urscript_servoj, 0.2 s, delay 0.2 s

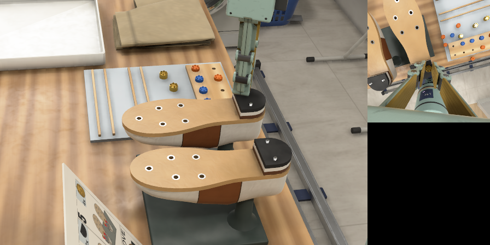R joints 16 6 129 0 45 9, 488 -130 1076, 0 0 -100, -42 -91 0, 20. Torso joints 45. Base. Camera 818 810 1737, -17 -77 -62, -98 18 5
servoj([0.2790, 0.1027, 2.2510, 0.0039, 0.7890, 0.1504])
rq_move(226)
set_torso([0.045])
set_base([0.000, 0.000, 0.0000])

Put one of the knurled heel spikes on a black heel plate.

servoj([0.2852, 0.0989, 2.2565, 0.0034, 0.7846, 0.8291])
rq_move(241)
set_base([0.000, 0.000, 0.0002])
